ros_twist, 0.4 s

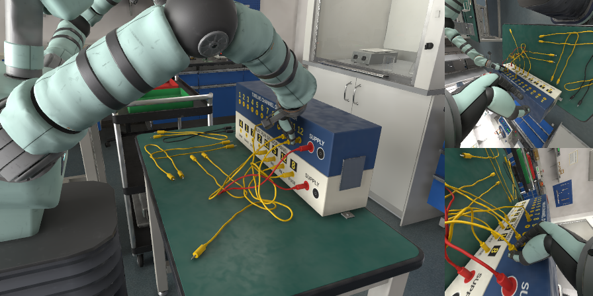R 631 -84 160, 40 0 -91, 10 99 5, 1, tips 15 29 104, 13 49 105, 6 38 53. L 462 350 402, 64 28 -71, 0 93 37, 8, tips 12 -25 104, 13 -54 105, 6 -37 63. Base. Camera 218 -733 458, 31 87 -39, 94 -34 -1

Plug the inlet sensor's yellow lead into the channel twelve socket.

right_twist: {linear: {x: -0.007, y: 0.002, z: 0.001}, angular: {x: 0.00, y: 0.00, z: 0.00}}
right_gripper: {position: 0.006}
right_thumb: {thumb_x: 0.002, thumb_y: -0.036, thumb_z: 0.011}
right_index: {index_x: -0.005, index_y: 0.034, index_z: 0.011}
right_middle: {middle_x: 0.000, middle_y: 0.000, middle_z: 0.000}
left_twist: {linear: {x: 0.001, y: 0.000, z: 0.000}, angular: {x: 0.00, y: 0.00, z: 0.00}}
left_gripper: {position: 0.008}
left_thumb: {thumb_x: 0.000, thumb_y: 0.000, thumb_z: 0.000}
left_index: {index_x: 0.000, index_y: 0.000, index_z: 0.000}
left_middle: {middle_x: 0.000, middle_y: 0.000, middle_z: 0.000}
cmd_vel: {linear: {x: 0.000, y: 0.000}, angular: {z: 0.000}}
